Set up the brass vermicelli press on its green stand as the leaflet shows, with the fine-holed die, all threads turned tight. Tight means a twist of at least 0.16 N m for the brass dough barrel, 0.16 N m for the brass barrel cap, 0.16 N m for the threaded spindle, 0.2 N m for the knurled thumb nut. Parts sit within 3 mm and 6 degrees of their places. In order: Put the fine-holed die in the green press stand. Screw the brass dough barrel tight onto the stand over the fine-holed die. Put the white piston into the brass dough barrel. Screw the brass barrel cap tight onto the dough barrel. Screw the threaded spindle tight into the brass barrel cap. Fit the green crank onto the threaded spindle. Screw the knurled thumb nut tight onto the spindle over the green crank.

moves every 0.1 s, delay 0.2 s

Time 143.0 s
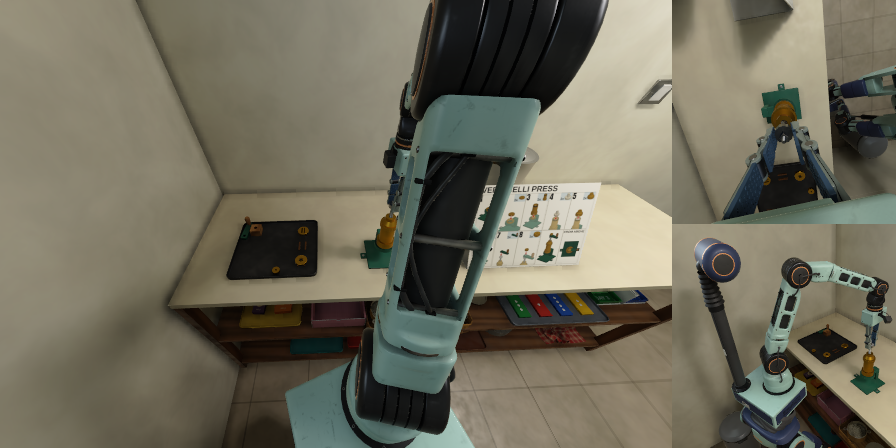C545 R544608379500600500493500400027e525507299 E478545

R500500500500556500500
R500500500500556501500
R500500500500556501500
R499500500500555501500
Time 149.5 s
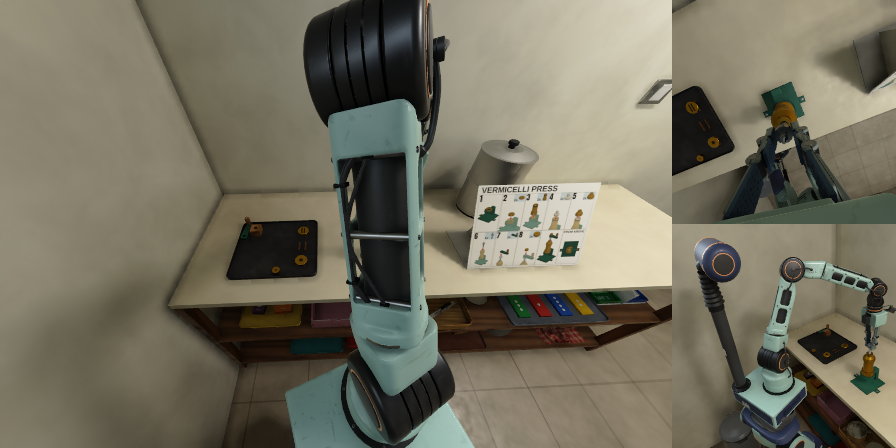C545 R544609379500600500599500489026e507510305 E478545

hold
hold
R501500500
R501497500
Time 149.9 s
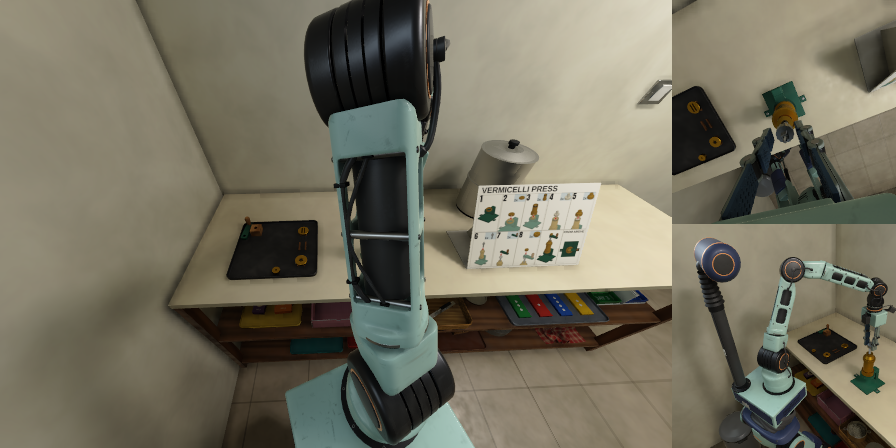C545 R544609379500600500599500488040e507510305 E478545

R500490500
R497478500500494500500
R493465501499485500500
R481460505498473499500
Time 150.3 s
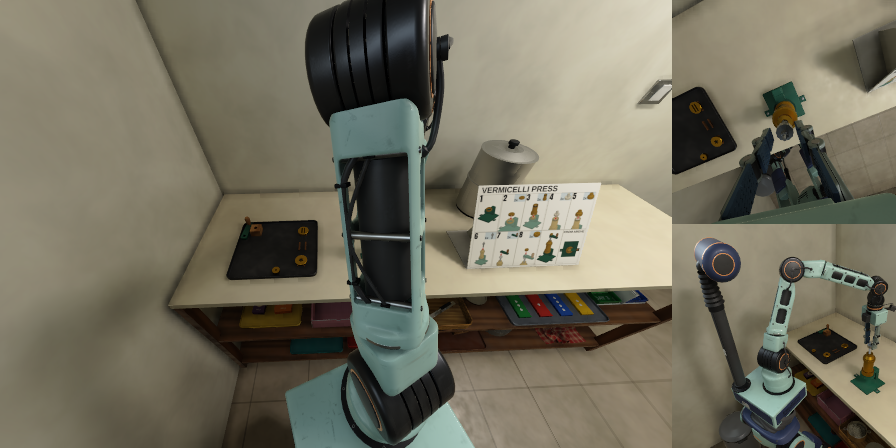C545 R544604379500600500600500491040e508509303 E478545

R464466510497462499500
R449478514496454498500
R440492517496450498500
R437506518497450497500
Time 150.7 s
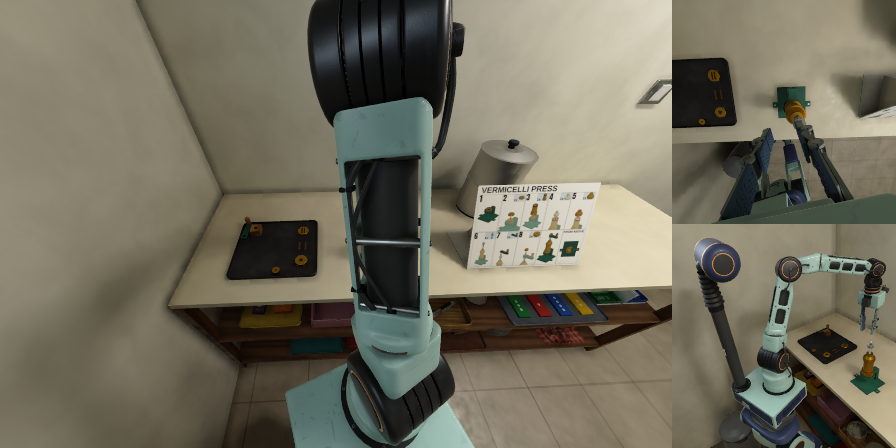C545 R530590384502600497591500542040e506508301 E478545

R439516518498451497500
R441522517498451497500
R442526517499450497500
R443529517500451497500
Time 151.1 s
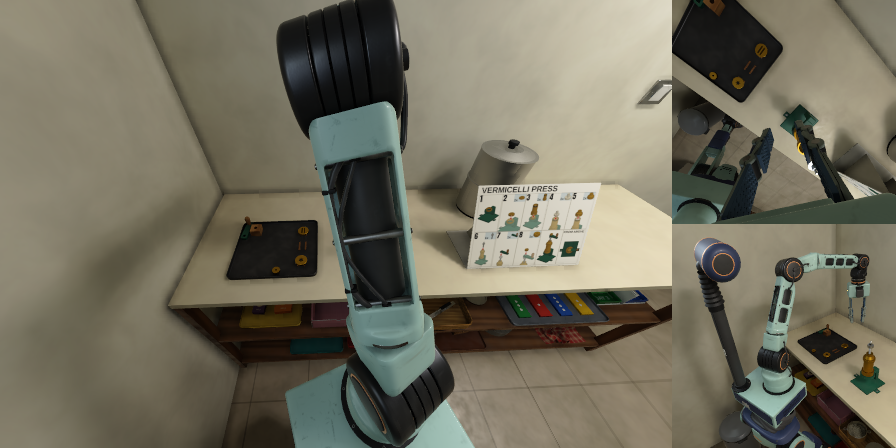C545 R504595392510599496537500593040e498513307 E478545

R444531516501451497500
R445533516502451497500
R447534516502451497500
R446536516503450497500
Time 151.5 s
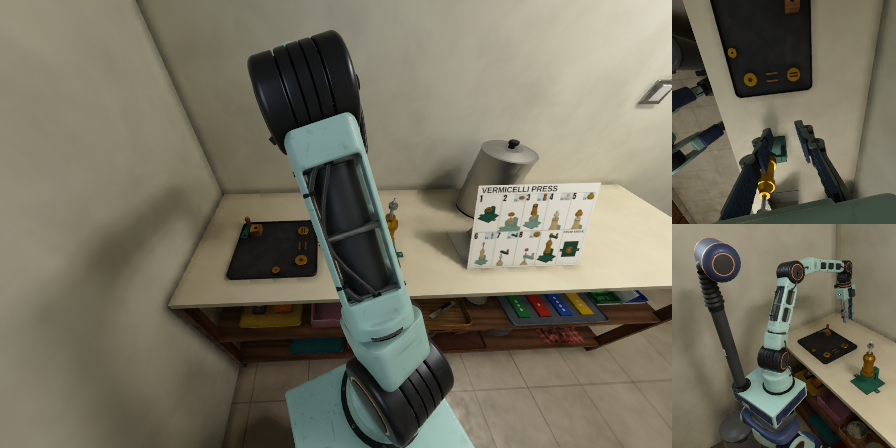C545 R480609399515599505465500594040e490518312 E478545

R446535517504451498500
R445535516504450499500
R446535516504450499500
R447535517505451500500
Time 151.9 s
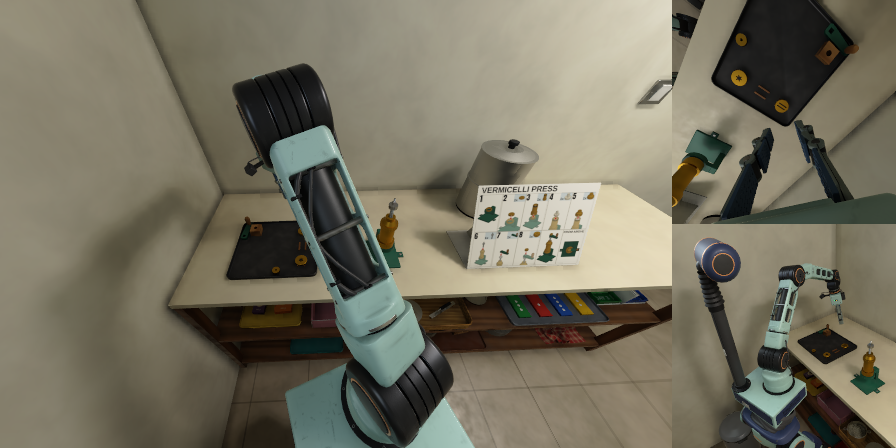C545 R456624406509598518410501544040e483526318 E478545

R445534517505451501500
R444532517504450501500
R444529517504450502500
R447527516504450503500
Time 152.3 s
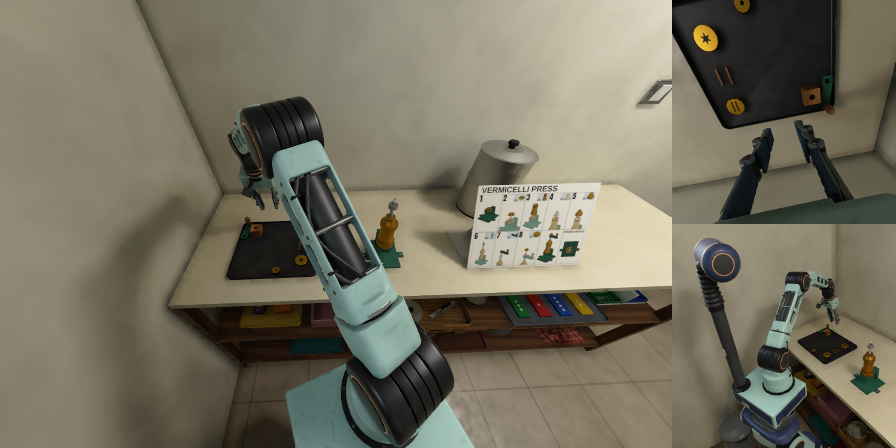C545 R429641414491597524407500462040e480537328 E478545

R452523514504451503500
R463517511503458503500
R477512508502468503500
R490506505501481503500
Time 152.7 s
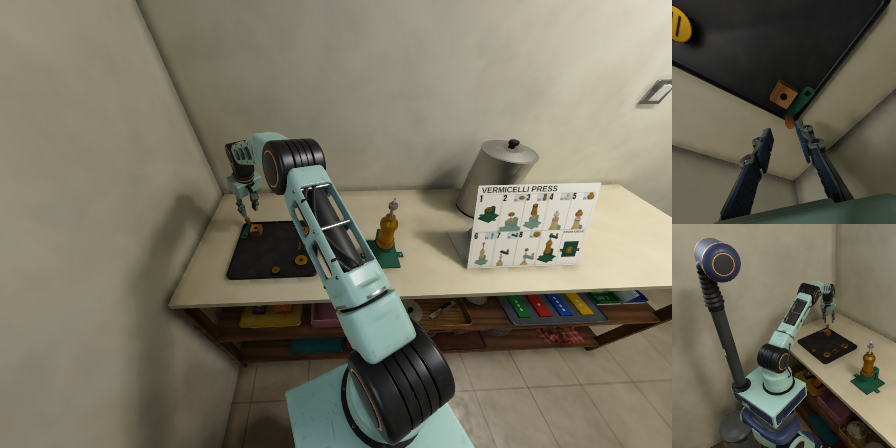C545 R411649419475595516446500416040e480557340 E478545

R497502502501492502500
R499500501
hold
hold
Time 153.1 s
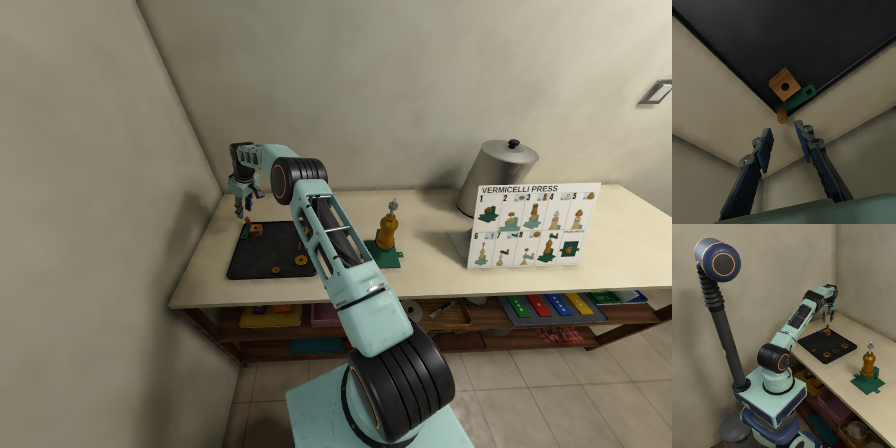C545 R408651420470595512462500408040e481563343 E478545

R500503500
R500505500
R500510499
R500513499
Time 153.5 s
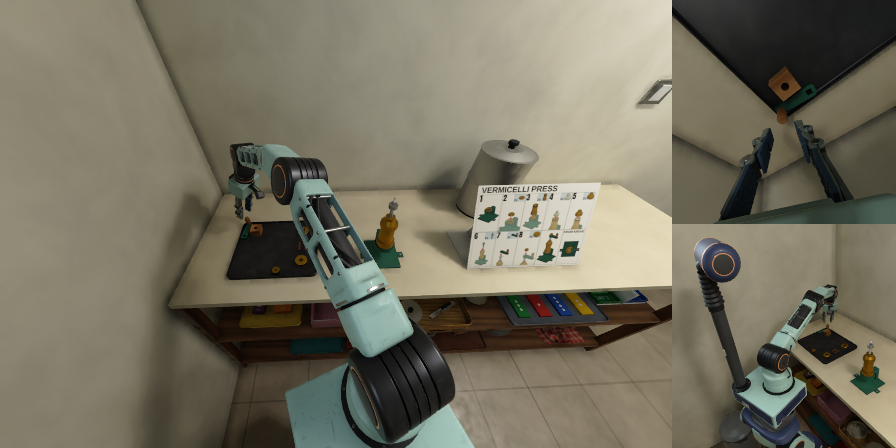C545 R408652420470594513461500408040e481564343 E478545

R500515500
R500514501
R500513500
R500513500
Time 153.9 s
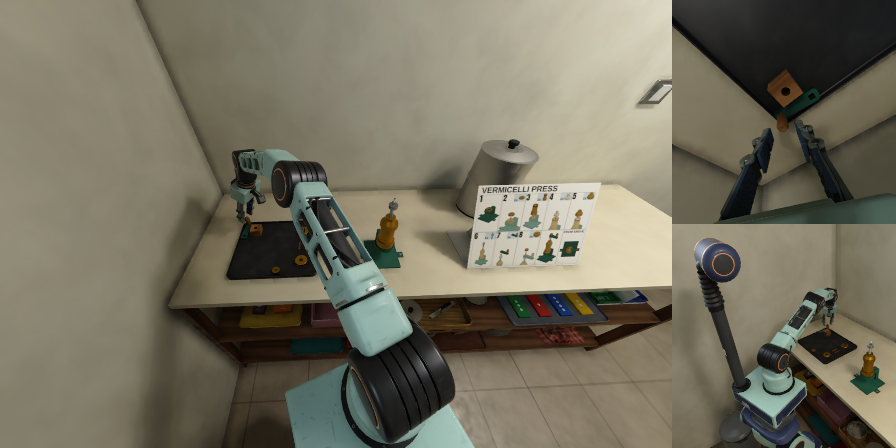C545 R408658420470595513461500408040e480566344 E478545

R500511500
R499509500
R500505500
hold
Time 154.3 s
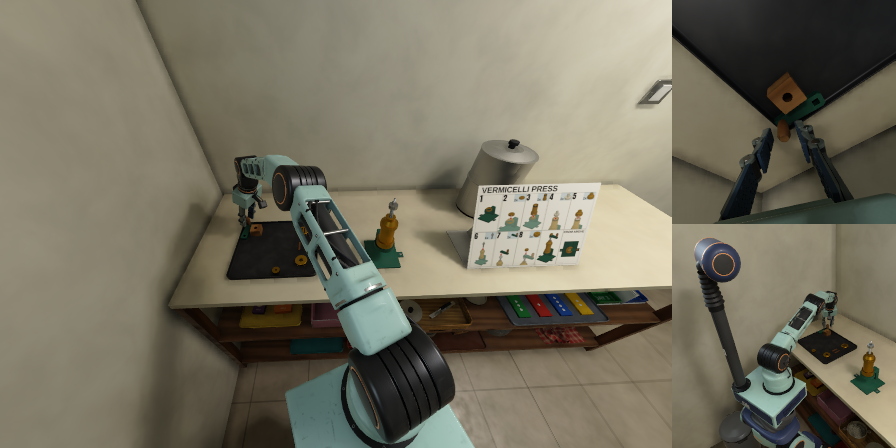C545 R408663420470594513461500408040e480569345 E478545

hold
R500500500500500500468
hold
hold
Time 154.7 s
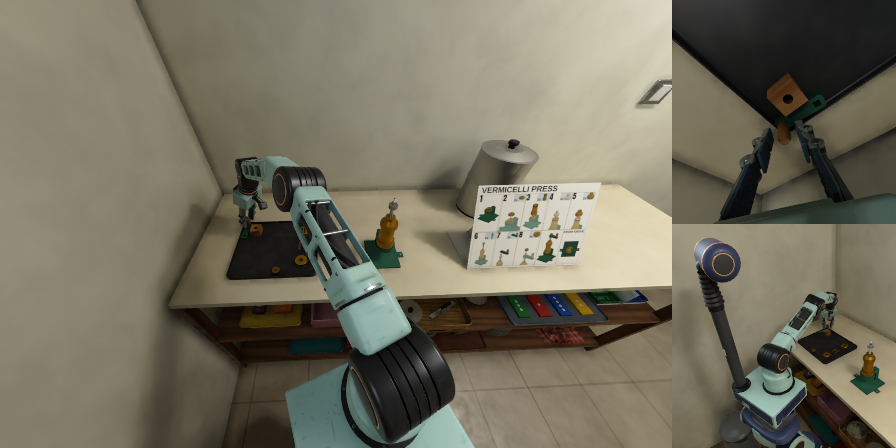C545 R408663420470594513461500408039e480569345 E478545

hold
hold
hold
hold
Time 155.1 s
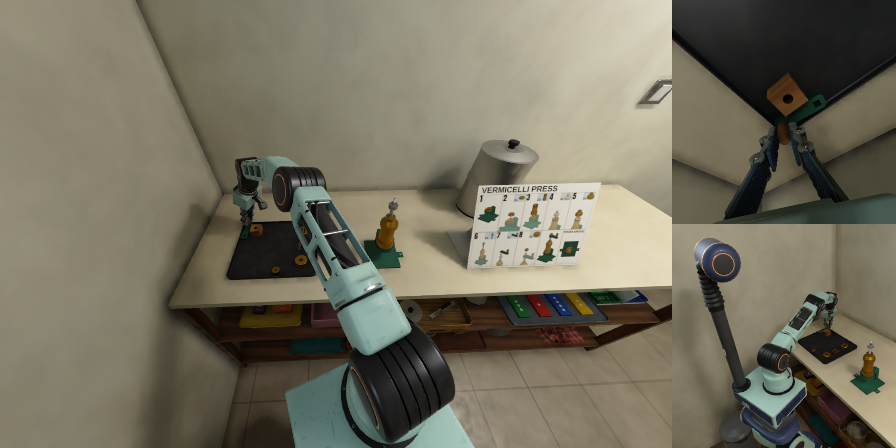C545 R408664420470594513461500408019e480569345 E478545

hold
R500493500500501500500
R501485499500503500500
R507471497500506500500
R514462495500509500500
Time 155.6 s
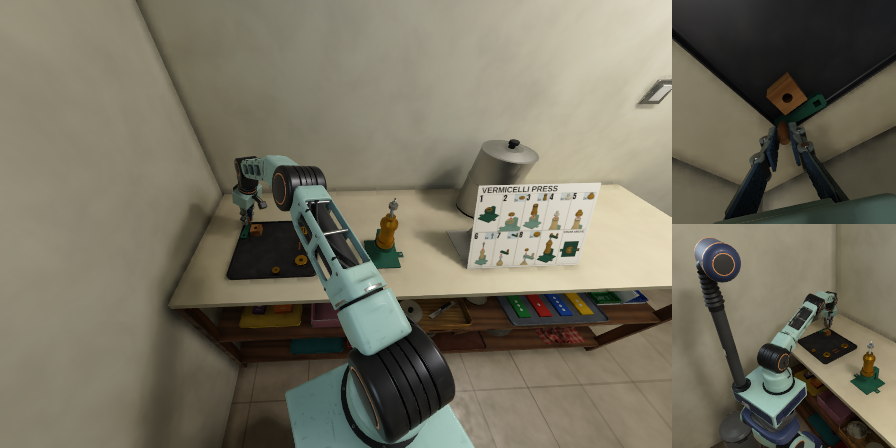C545 R409661420470594513459500409018e480567344 E478545

R527455492500512500500
R538456489499514500500
R547459488499514500500
R552464488499514500500
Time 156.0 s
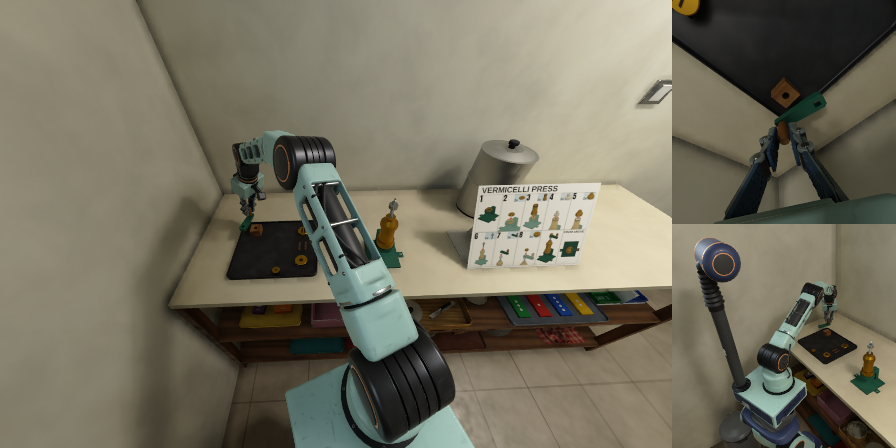C545 R419643417472594519444500417018e488545338 E478545

R556469488499515499500
R558473489499515499500
R560476490499515499500
R561477491499515500500
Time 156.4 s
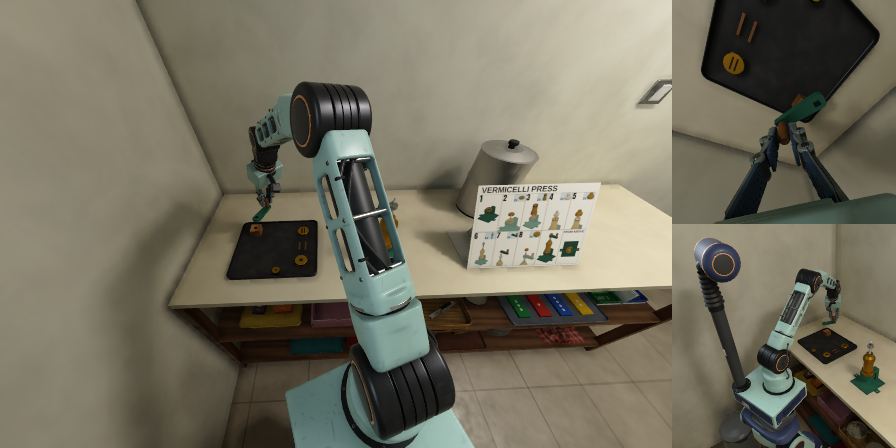C545 R442629411477594525428500431018e500525326 E478545

R560480491499515500500
R560481491499515499500
R562482491499515499500
R562482491499514500500
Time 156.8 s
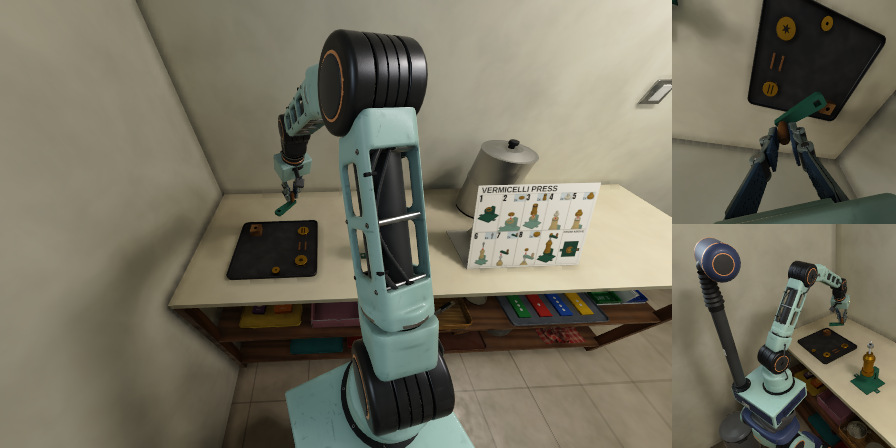C545 R468620407483594529414500449018e510514313 E478545

R563483491499514500500
R562484490499515499500
R562484489499515499500
R561483489499515500500
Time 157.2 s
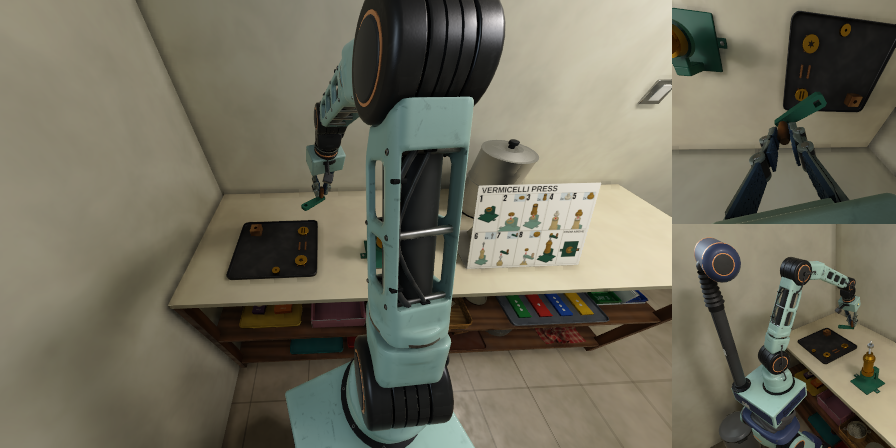C545 R495612402489594531405500469018e517507302 E478545

R561482488500515500500
R562482487500515499500
R560481486499515499500
R559479485499515500500
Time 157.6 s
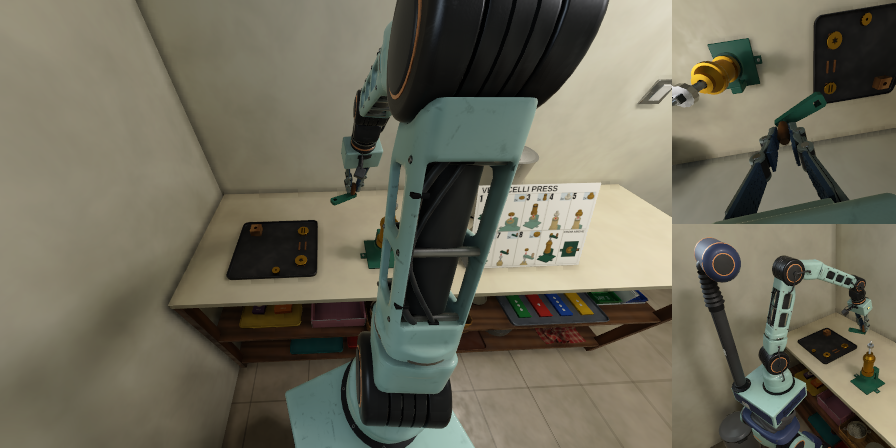C545 R522605396496594533400499491018e521504292 E478545

R557478484500515500500
R556477481500515499500
R551480481500515499500
R544483482500515500500
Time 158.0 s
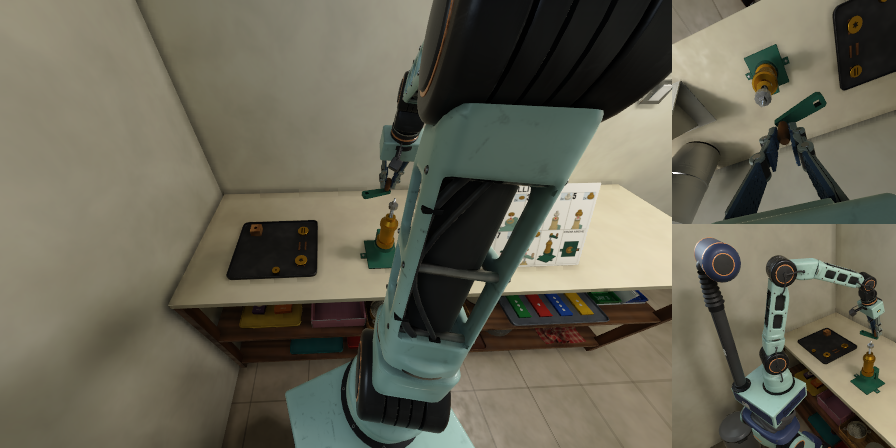C545 R546595389504594533401499513018e523502284 E478545

R530490486499512500500
R517496491499508499500
R508500496
R502500498500501500500
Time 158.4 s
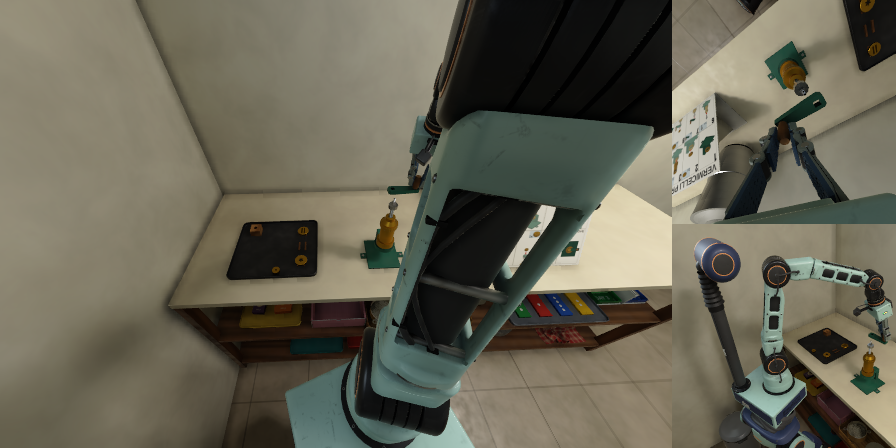C545 R561590382510595531405500531018e524501280 E478545

hold
hold
R499502498
R500504496500499500500
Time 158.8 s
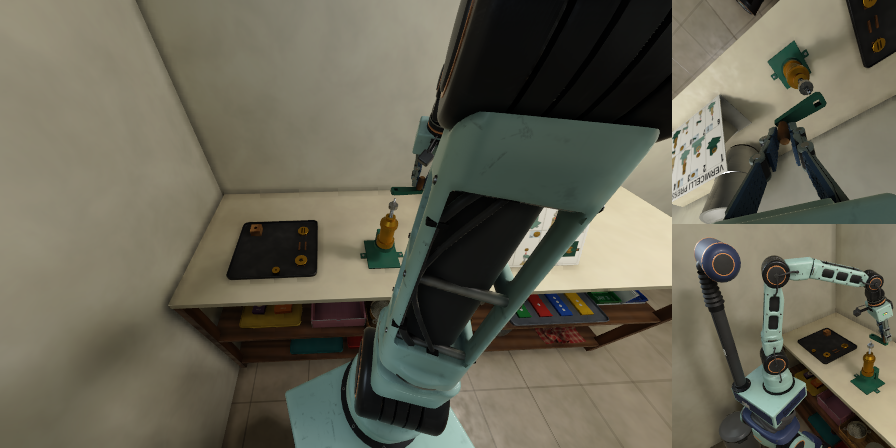C545 R561590382510595531405500532018e524501280 E478545

R500505496
R500506497500499500500
R500507498
R500506499
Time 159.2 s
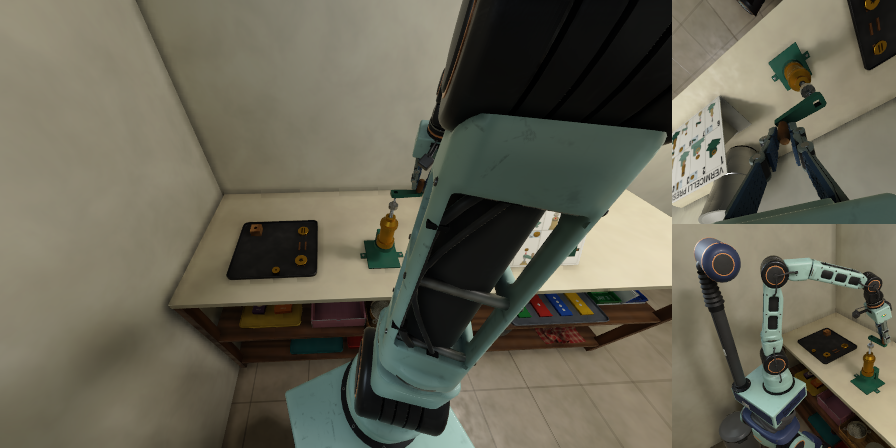C545 R561593380510595531405500530018e524501279 E478545

R500505500
R500505500
R500506500
R500506500
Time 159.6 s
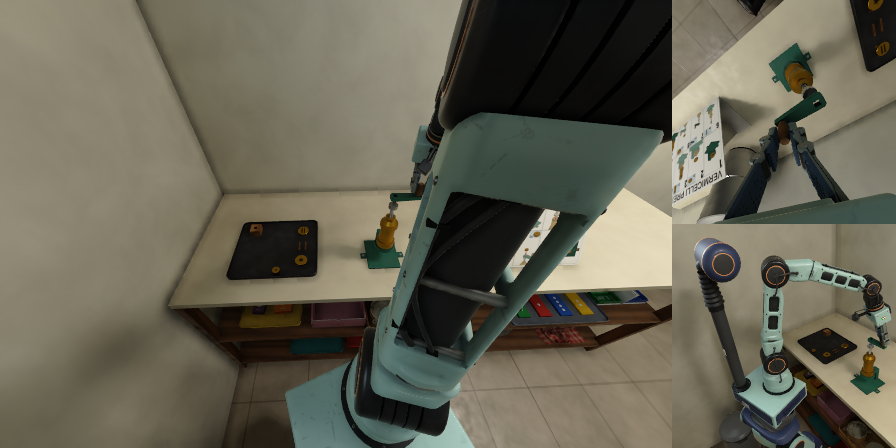C545 R561595380510595531405500530018e524501280 E478545

R500506500
R500506500
R500506500
R499506500
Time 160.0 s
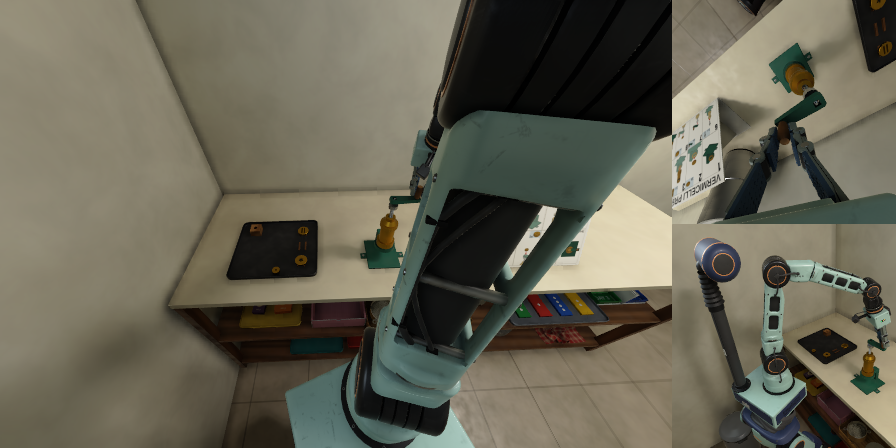C545 R561598380510595531405500530018e524501281 E478545

R499505500
R499503500
R499502500
hold
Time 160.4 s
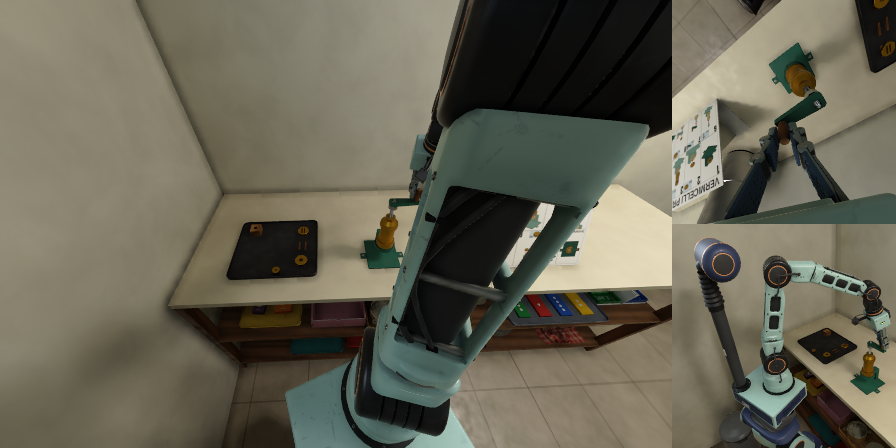C545 R561600380510595531405500530018e524502281 E478545

hold
R500501500500500500519
hold
hold
hold
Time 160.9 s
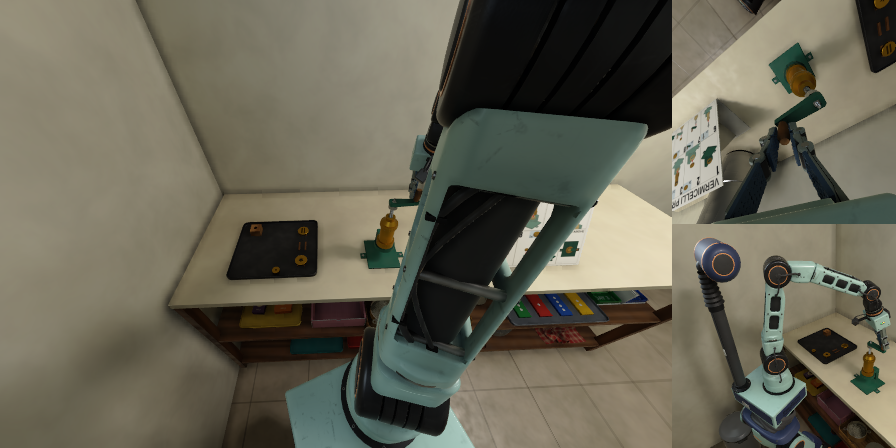C545 R561600380510595531405500530027e524502282 E478545

hold
R500499500
R500496500
R500490500
R496480499500499500500
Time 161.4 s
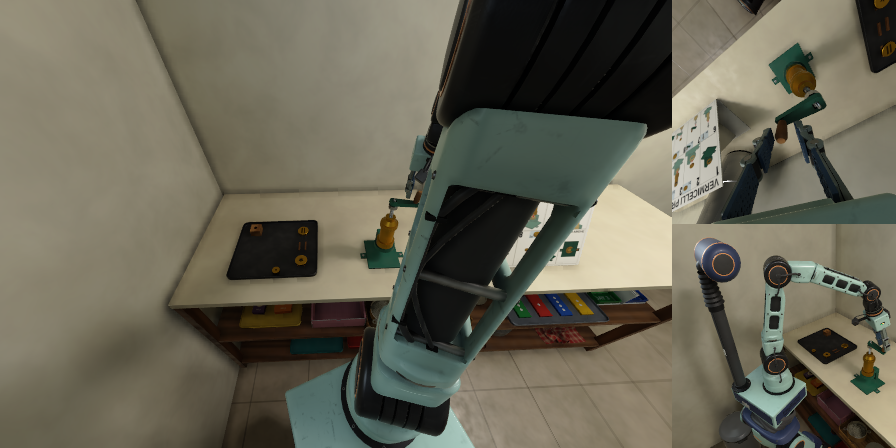C545 R561600380510595531405500530038e524502281 E478545

R489469499499498500500
R475467498498497501506
R458476496496497501500
R445491494496496501500
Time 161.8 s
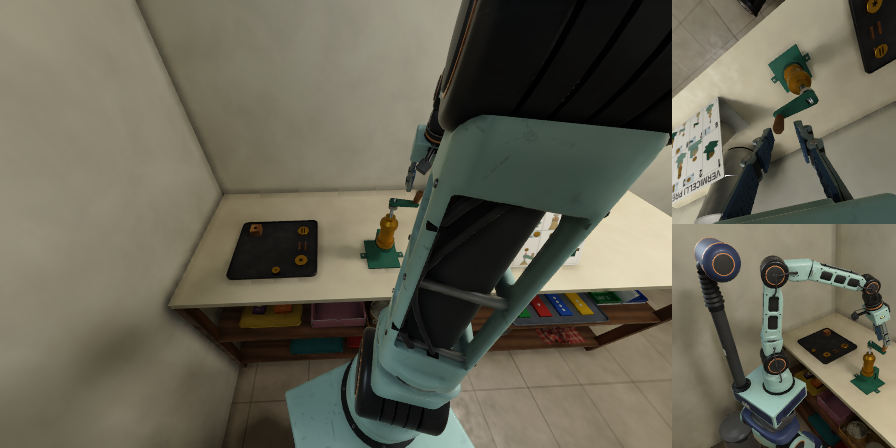C545 R558590380509595531404500528038e523501277 E478545

R440508493496496501500
R441522493496496501500
R443531493496496501500
R447536492496495502500
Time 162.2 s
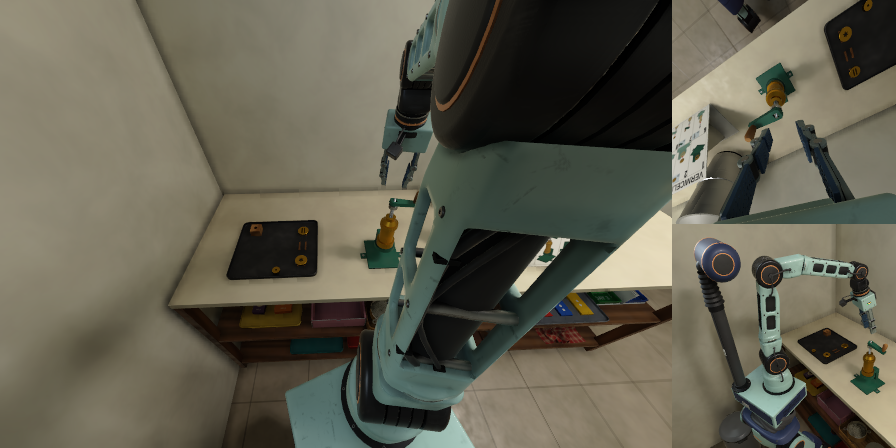C545 R534588378506596525403500523044e520500275 E478545

R448539492496495502500
R450541492496496501500
R450542491496496501500
R451543491496496502500
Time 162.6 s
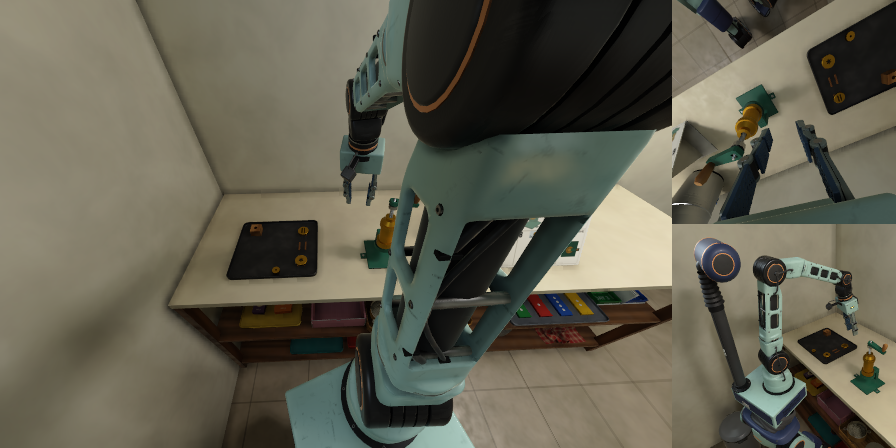C545 R511604374504598520401501517044e518501281 E478545

R453543491496496502500
R453544491496495501500
R452543491496495501500
R452543491496496501500
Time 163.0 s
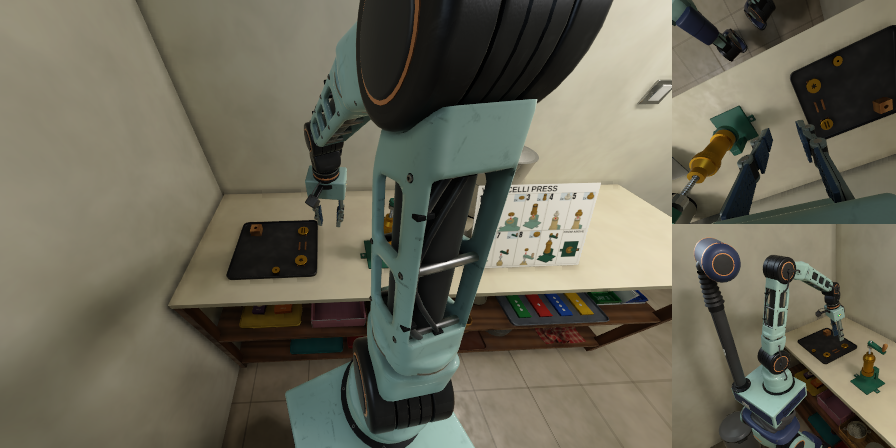C545 R488625370502599513400500510044e512505294 E478545

R452542490496496501500e479519535
R452541490496496501500
R452539490496496501500
R454537490497496501500
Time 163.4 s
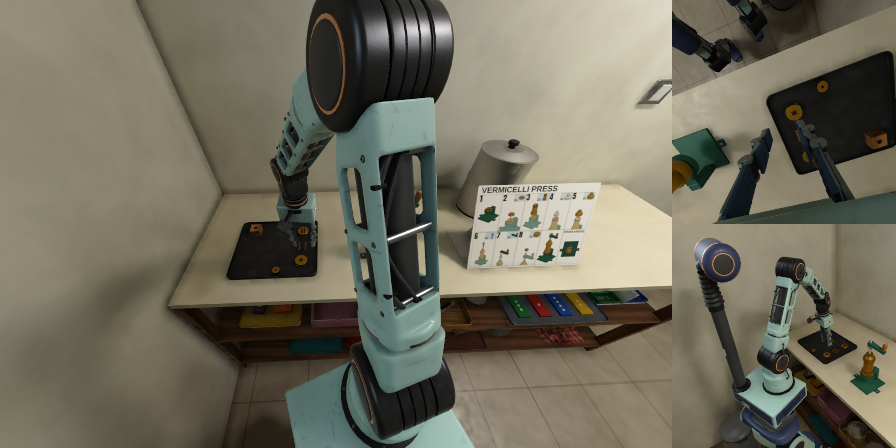C545 R467644366501600507400501504044e503513309 E478545

R458534490497496501500
R469525493497496501500
R481517495497497501500
R491509498
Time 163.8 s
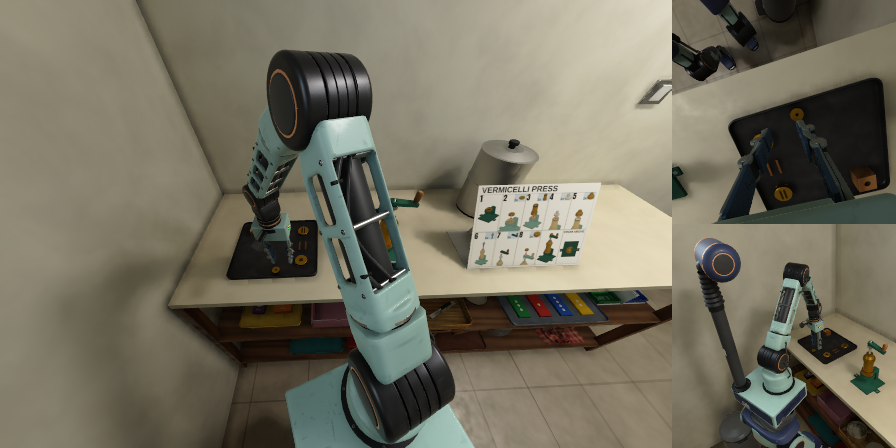C545 R450657363500600502400500499044e491523319 E478545

R497503499
R499500500
hold
hold
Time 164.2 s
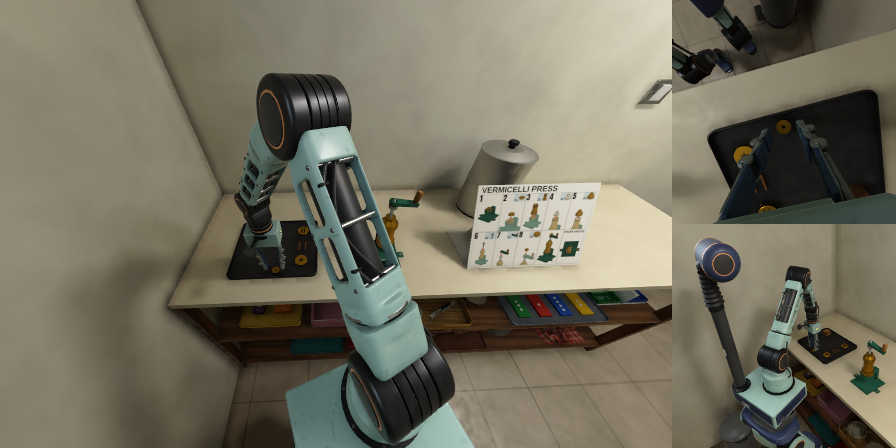C545 R447661362500600500400500497044e489525321 E478545

R501503500
R501506500
R501509500
R500511500
R500510500
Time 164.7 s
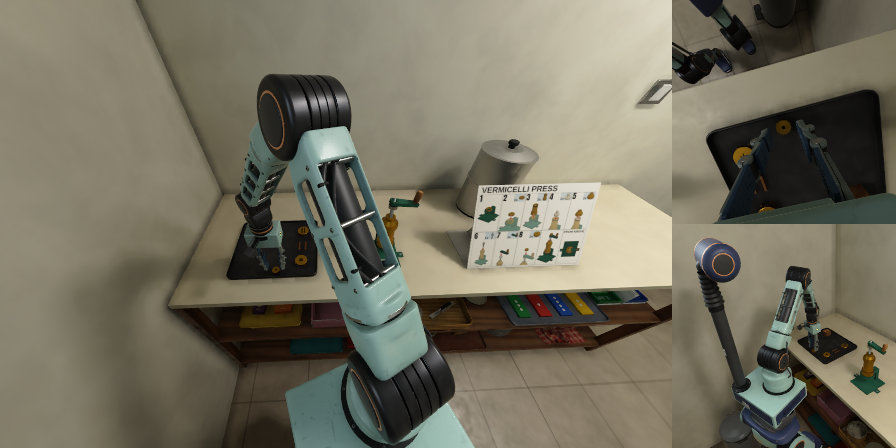C545 R447662362499600500400499497044e489526322 E478545

R500507500
R500505500
R500505500
hold
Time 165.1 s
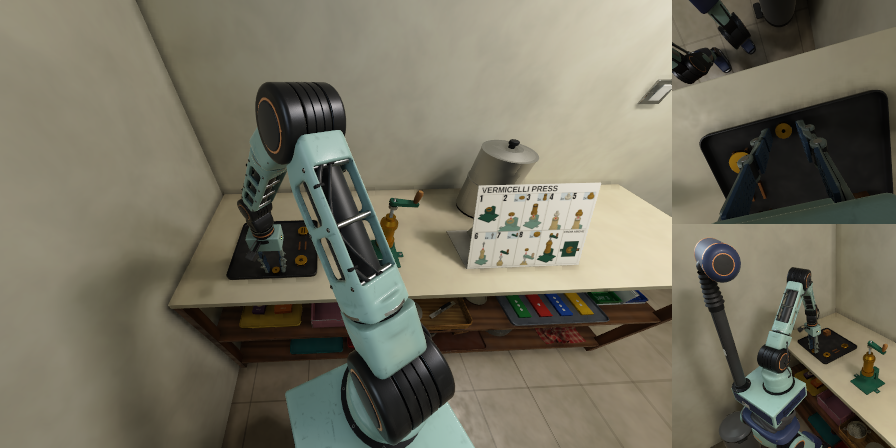C545 R447666362500600500400500497044e487528323 E478545

hold
R500500500500500500470
R500500500
hold
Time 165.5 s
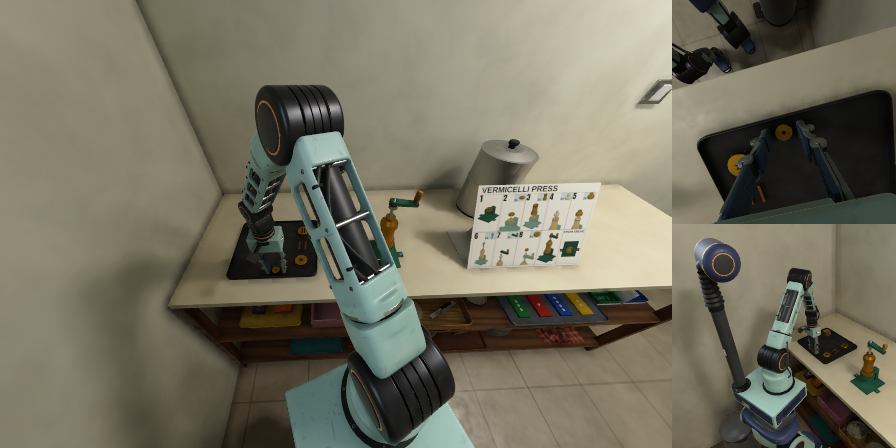C545 R447667362500600500400500497044e487528324 E478545

hold
hold
hold
hold
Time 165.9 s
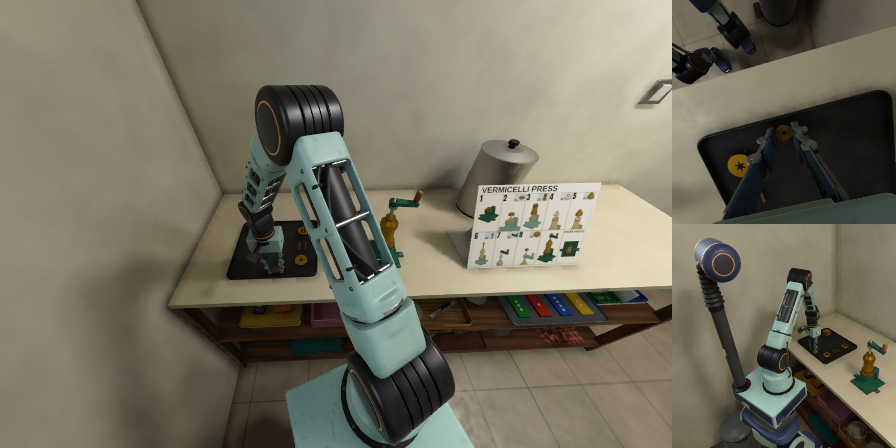C545 R447667362500600500400500497025e487528323 E478545

hold
R501494500500496500500
R502485500500492500500
R508471501500483499500
R515461503500473499500
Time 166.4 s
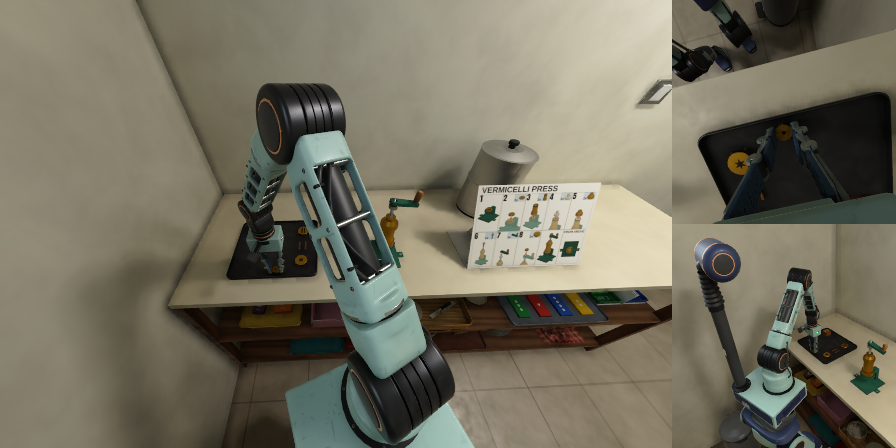C545 R447664362500600500400500491025e489527322 E478545

R525452505500465499500
R534450506500462500500
R542452507499461500500
R547455507499460499500
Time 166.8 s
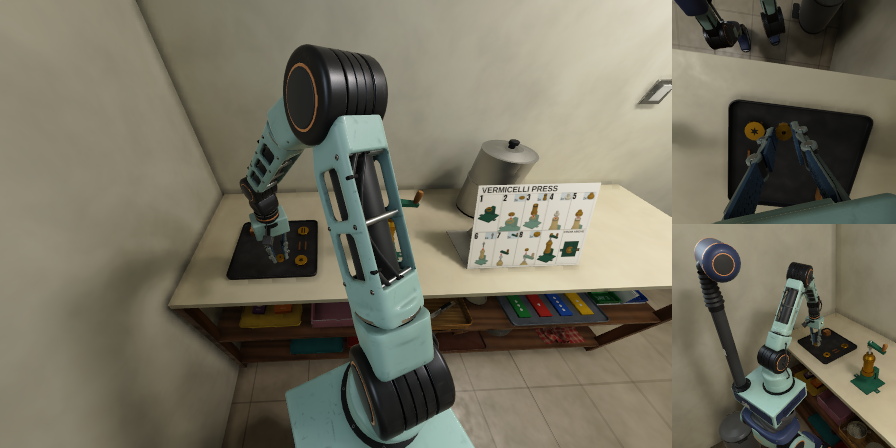C545 R457645364500600501416500446025e503516315 E478545

R551460507500460498500
R554463507500459499500
R556467507499460499500
R557470507499461499500e524491477
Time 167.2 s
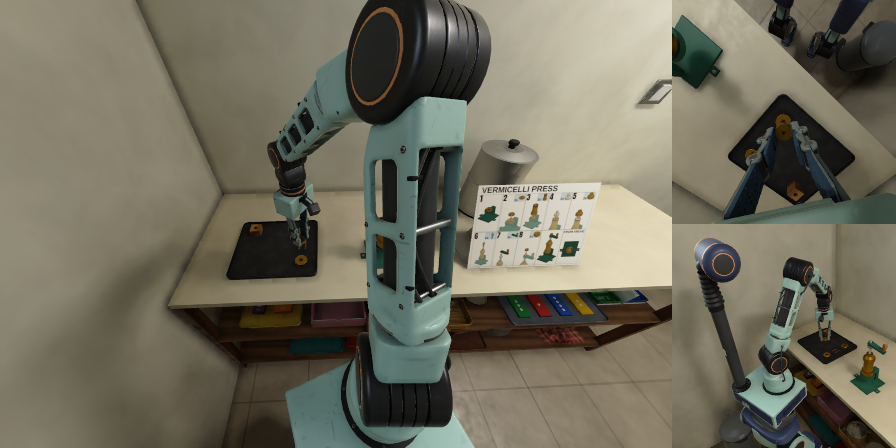C545 R479627367499600501461500408025e519508304 E478545

R558471507500460499500
R560472508500459499500
R558473508500460498500
R558472509500460498500
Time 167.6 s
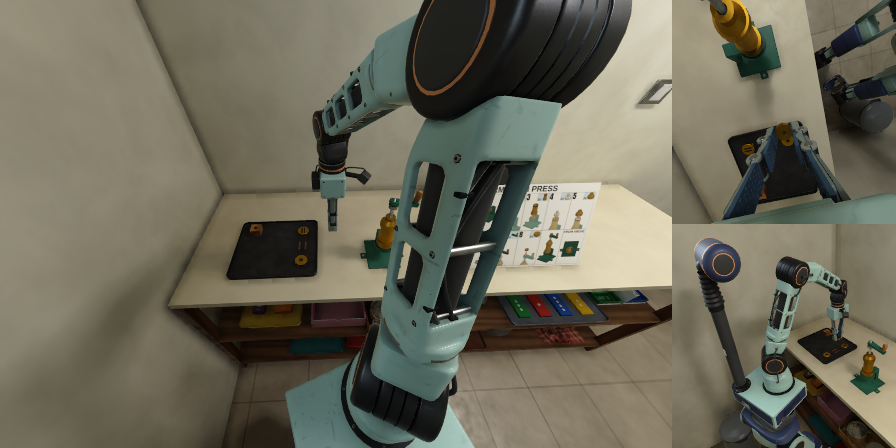C545 R504614369499600500519501402025e527505294 E478545

R558469510500459499500
R555469511499459499500
R549471511500459499500
R543475511500460499500
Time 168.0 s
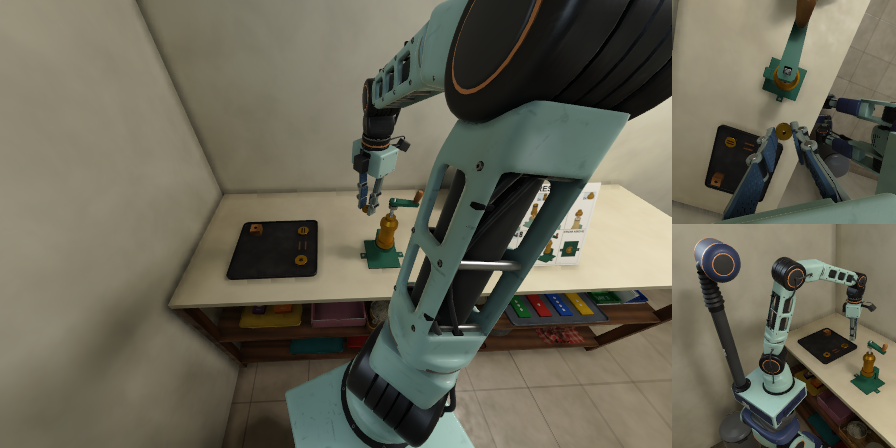C545 R528601373499600500571501430025e532504289 E478545

R530483508500468499500e515504504
R517492506500477499500e512503503
R508497503500487499500
hold
